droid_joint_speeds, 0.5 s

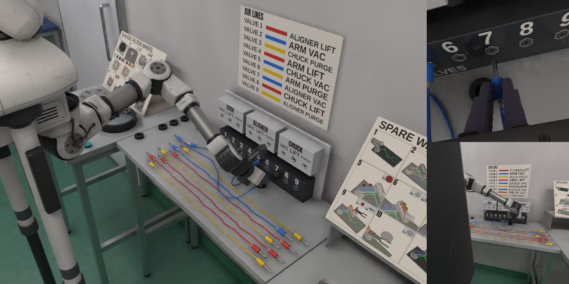R joints -11 101 115 109 135 71 -109, 760 -305 54, 70 -7 -71, -10 -100 0, 13. Torso joints 687. Camera -101 -963 917, 57 60 -55, 72 -69 -1

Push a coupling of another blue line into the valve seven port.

[0.01, -0.01, 0.00, -0.10, -0.02, -0.06, 0.07, 1.00, 0.000]
